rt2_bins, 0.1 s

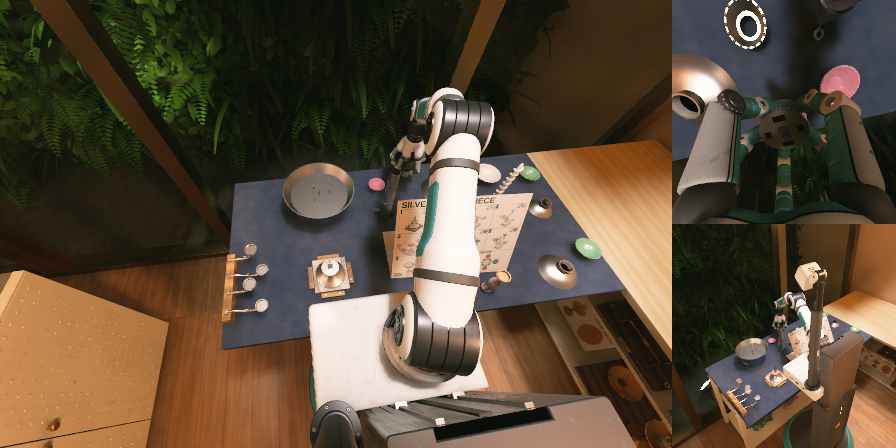R 705 -204 126, 0 0 -100, 94 33 0, 52, tips 0 -34 146, 33 -11 146, 20 28 146, -19 27 146, -32 -10 146. Base. Camera 12 176 896, 52 -7 -85, -14 -99 0

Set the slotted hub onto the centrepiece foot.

0 122 133 144 128 128 117 196 128 128 128 128 128 128 128 128 128 128 128 128 128 128 128 128 128 128
